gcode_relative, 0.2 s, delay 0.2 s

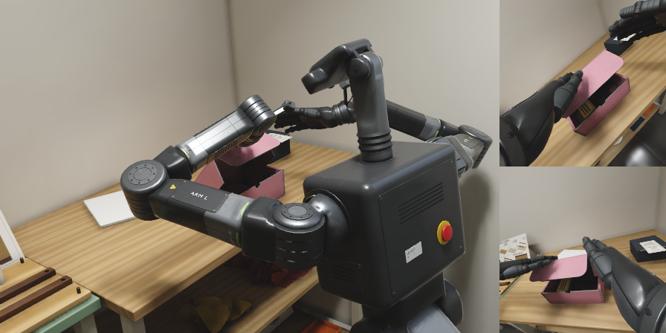R 479 -175 192, 13 85 -51, 98 -5 17, 30, tips 55 104 74, 27 144 97, 4 153 102, -18 145 97, -40 123 85. L 468 -21 156, 9 -19 -98, -98 15 -12, 30, tips 55 -104 74, 27 -144 96, 5 -153 102, -17 -145 97, -40 -123 85. Base. Camera -603 853 701, 72 -59 -37, -65 -75 -8

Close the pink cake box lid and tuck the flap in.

T1 G91 G1 X-11.4 Y-1.7 Z0.4 A-7.1 B-0.9 C3.5 S29.2
T2 G91 G1 X0.0 Y0.0 Z0.0 A0.0 B0.0 C0.0 S29.6
